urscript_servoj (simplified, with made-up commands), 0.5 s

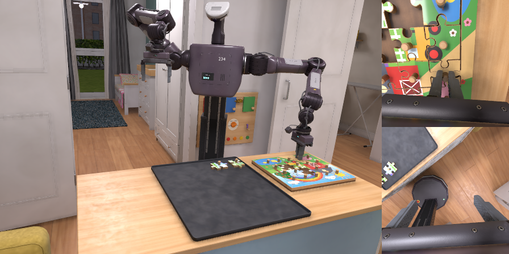R joints -9 136 36 125 -75 48 150, 367 -247 384, 0 0 -100, 0 -100 0, 110. L joints 84 104 -115 116 -61 -12 31, 260 459 36, 0 0 -100, -93 -38 0, 11. Torso joints 761. Base. Camera 1642 121 547, -95 -14 -28, -16 99 5
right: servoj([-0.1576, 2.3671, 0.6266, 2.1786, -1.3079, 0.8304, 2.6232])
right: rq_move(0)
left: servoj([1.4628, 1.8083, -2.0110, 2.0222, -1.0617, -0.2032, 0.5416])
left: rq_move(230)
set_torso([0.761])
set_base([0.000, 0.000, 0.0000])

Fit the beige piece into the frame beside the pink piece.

left: rq_move(172)
set_base([0.000, 0.000, 0.0006])
